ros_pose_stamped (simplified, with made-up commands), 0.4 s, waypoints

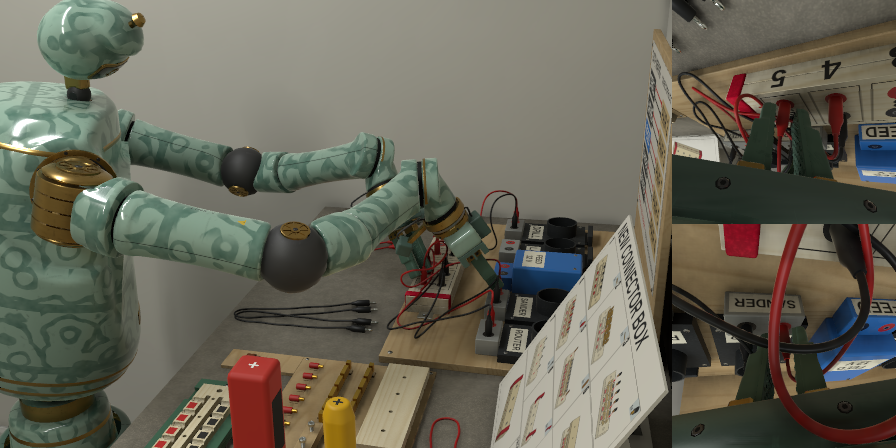R 725 -232 63, 57 -8 -82, 13 99 -1, 16. L 627 -154 64, 24 -52 -82, 90 43 -1, 16. Base. Camera 192 -1384 625, 22 91 -34, 97 -24 -3
right_pose: {position: {x: 0.7251, y: -0.2321, z: 0.0626}, orientation: {x: 0.060, y: 0.952, z: -0.024, w: 0.298}}
right_gripper: {position: 0.0161}
left_pose: {position: {x: 0.6272, y: -0.1541, z: 0.0636}, orientation: {x: 0.510, y: 0.806, z: -0.164, w: 0.252}}
left_gripper: {position: 0.0162}
base: {forward: 0.0000, left: 0.0000, turn_left: 0.000}

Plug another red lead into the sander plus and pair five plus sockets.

right_pose: {position: {x: 0.7032, y: -0.2259, z: 0.1123}, orientation: {x: -0.034, y: 0.956, z: -0.052, w: 0.285}}
right_gripper: {position: 0.0301}
left_pose: {position: {x: 0.6185, y: -0.1327, z: 0.1122}, orientation: {x: 0.497, y: 0.813, z: -0.159, w: 0.258}}
left_gripper: {position: 0.0340}
